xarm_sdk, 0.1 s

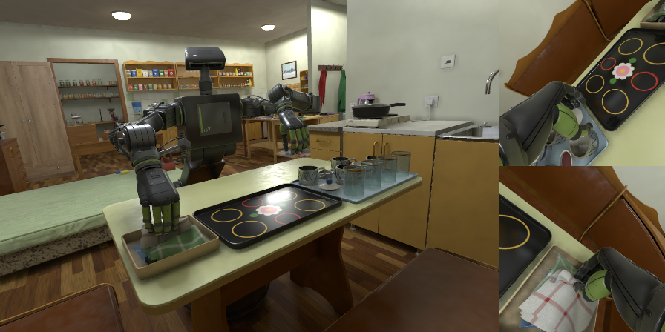R 683 -371 65, -4 -1 -100, 100 9 -4, 0, tips 16 32 124, 23 46 124, 3 46 125, -13 47 122, -28 49 110. L 515 109 155, -1 0 -100, -99 16 1, 43, tips 15 -18 124, 21 -76 126, 4 -76 125, -13 -77 122, -27 -79 109. Base. Camera 1258 -467 328, -85 46 -23, 49 87 -7
right.set_servo_cartesian([683.0, -370.6, 64.9, -177.4, 0.1, 95.0])
right.set_gripper_position(0)
right.move_thumb(15.5, 31.6, 123.7)
right.move_index(22.6, 46.5, 124.2)
right.move_middle(3.3, 46.2, 125.1)
right.move_ring(-12.7, 47.3, 121.8)
right.move_little(-28.0, 49.1, 109.5)
left.set_servo_cartesian([514.8, 108.9, 155.4, 179.5, 0.0, -99.2])
left.set_gripper_position(385)
left.move_thumb(14.6, -17.7, 124.3)
left.move_index(21.3, -76.0, 125.6)
left.move_middle(4.0, -76.2, 125.3)
left.move_ring(-12.9, -76.8, 121.6)
left.move_little(-27.3, -78.8, 109.0)
base.move(0.0, 0.0, 0.0)

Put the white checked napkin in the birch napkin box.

right.set_servo_cartesian([690.2, -370.2, 57.4, -177.2, 0.3, 95.0])
right.move_thumb(16.4, 45.7, 119.5)
right.move_index(19.8, 37.8, 120.5)
right.move_middle(4.2, 42.6, 123.3)
right.move_ring(-12.7, 48.1, 121.8)
right.move_little(-27.8, 49.6, 109.5)
left.set_servo_cartesian([514.8, 109.0, 155.3, 179.4, 0.0, -99.2])
left.set_gripper_position(386)
left.move_thumb(14.8, -17.8, 124.4)
left.move_index(21.3, -76.7, 125.6)
left.move_middle(4.0, -76.7, 125.3)
left.move_ring(-12.8, -76.9, 121.6)
left.move_little(-27.3, -79.0, 109.0)
